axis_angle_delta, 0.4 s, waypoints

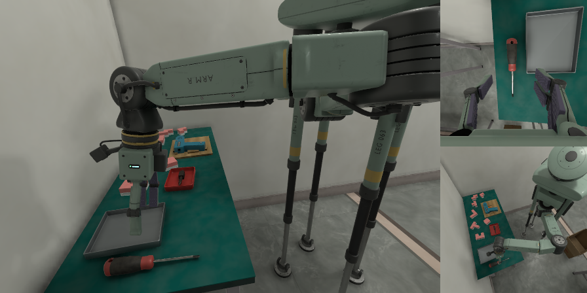R 759 -100 135, 21 -1 -98, -55 -83 -11, 80. Base. Camera 828 260 414, -57 -72 -41, -76 65 -7

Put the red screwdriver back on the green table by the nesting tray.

position: -3.0 0.5 2.9; rotation: -0.32 -0.94 -0.06 11.3
base: 0.0 0.0 0.0
